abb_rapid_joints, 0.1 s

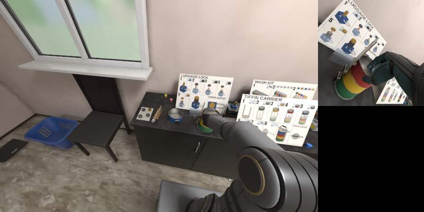R joints 33 3 33 125 -98 21 112, 530 -52 157, 33 -12 -93, 85 -38 35, 23, tips 13 21 105, 18 58 106, 4 57 105. Torso joints 499. Base. Head 10 42. Camera 22 173 654, 74 13 -66, 17 -98 0
MoveAbsJ [32.9,2.7,33.4,124.9,-98.2,20.8,112.1], vmax, fine, tool0;
g_MoveTo 23.5;
Set_thumb [13.1,21.3,104.7];
Set_index [17.6,57.8,105.7];
Set_middle [4.0,56.9,105.2];
Set_torso [499.3];
Set_base [0.0,0.0,0.0];
Set_head [10.0,41.6];

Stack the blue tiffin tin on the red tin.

MoveAbsJ [29.3,-3.0,36.2,122.9,-75.5,26.8,95.7], vmax, fine, tool0;
g_MoveTo 23.9;
Set_thumb [13.0,20.9,104.7];
Set_index [17.6,58.0,105.7];
Set_middle [3.1,57.4,105.1];
Set_head [9.9,41.6];
